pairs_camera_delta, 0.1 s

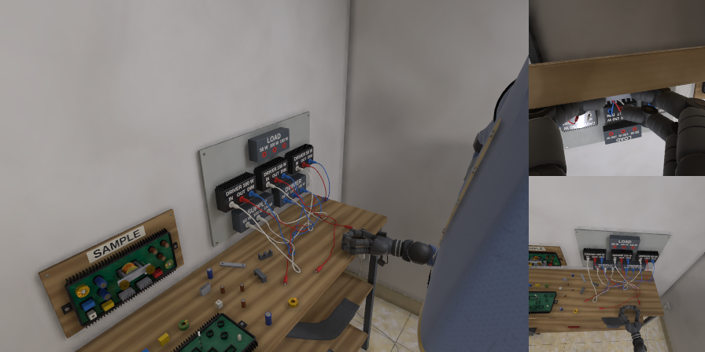R 310 236 1214, -85 -11 51, -52 22 -82, 24, tips 0 -26 159, 15 25 161, -15 17 158. Base. Camera 750, -6 -91 -40

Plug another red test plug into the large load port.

position x=+1 y=+1 z=+1 grip=-15 thumb thumb_x=+0 thumb_y=+5 thumb_z=-3 index index_x=+0 index_y=-9 index_z=-3 middle middle_x=+0 middle_y=+0 middle_z=+0 | base forward=+0 left=+0 turn_left=+0.0
